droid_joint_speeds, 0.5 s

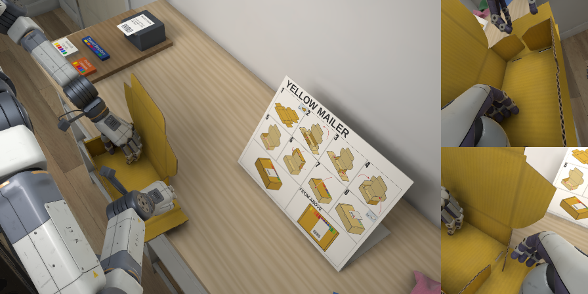R joints -8 67 -50 126 4 -30 82, 300 -183 933, -10 42 -90, 99 11 -5, 58, tips 15 11 125, 21 83 125, 4 86 125, -12 85 122, -27 84 111. L joints 40 41 -95 110 24 -36 24, 334 39 877, 0 0 -100, -41 91 0, 52, tips 15 -13 124, 21 -78 125, 4 -82 125, -13 -82 122, -27 -84 109. Torso joints 899. Base. Camera 72 -798 1907, 38 51 -77, 80 -60 0

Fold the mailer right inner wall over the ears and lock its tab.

[0.02, -0.33, -0.07, -0.08, -0.10, -0.18, -0.11, 0.37, 0.000, 0.000, 0.000, 0.000, 0.001, 0.000, 0.000, 0.000, 0.000, 0.000, 0.000, 0.000, 0.000, 0.000, 0.000, 0.00, 0.00, 0.00, 0.00, 0.00, 0.00, 0.00, 0.39, 0.000, 0.000, 0.000, -0.001, -0.004, -0.001, 0.002, 0.002, 0.002, 0.000, 0.000, 0.000, 0.000, 0.000, 0.000, 0.000, 0.000, 0.000, 0.000]
